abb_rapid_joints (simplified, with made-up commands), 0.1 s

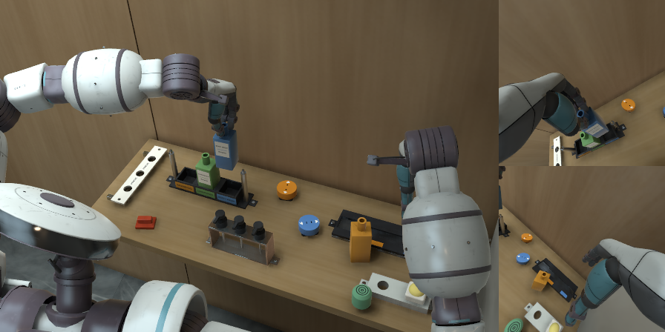R joints -2 81 78 112 89 -93 13, 532 -604 282, 1 0 -100, 100 0 1, 119, tips 21 -14 152, 30 130 154, 6 130 155. L joints 150 18 -90 100 79 -81 71, 721 -151 258, 0 0 -100, -97 23 0, 10, tips 22 -42 153, 33 -73 154, 9 -72 154. Torso joints 276. Camera -487 -535 1301, 70 19 -68, 20 -98 -7
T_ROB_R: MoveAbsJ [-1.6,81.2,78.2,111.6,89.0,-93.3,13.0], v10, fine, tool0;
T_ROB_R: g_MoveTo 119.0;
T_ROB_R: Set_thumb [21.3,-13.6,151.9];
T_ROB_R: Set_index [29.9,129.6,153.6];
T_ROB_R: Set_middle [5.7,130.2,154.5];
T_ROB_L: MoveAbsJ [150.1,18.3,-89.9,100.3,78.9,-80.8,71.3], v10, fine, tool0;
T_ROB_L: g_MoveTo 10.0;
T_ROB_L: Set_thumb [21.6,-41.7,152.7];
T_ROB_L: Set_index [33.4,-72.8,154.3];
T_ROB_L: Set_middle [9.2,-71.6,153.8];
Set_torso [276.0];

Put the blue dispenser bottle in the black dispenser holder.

T_ROB_R: Set_thumb [21.2,-13.5,151.9];
T_ROB_L: MoveAbsJ [149.6,18.7,-89.9,101.0,78.1,-79.8,70.6], v30, fine, tool0;
T_ROB_L: g_MoveTo 0.0;
T_ROB_L: Set_thumb [22.1,-55.9,148.6];
T_ROB_L: Set_index [32.2,-64.9,151.8];
T_ROB_L: Set_middle [8.5,-65.4,151.1];
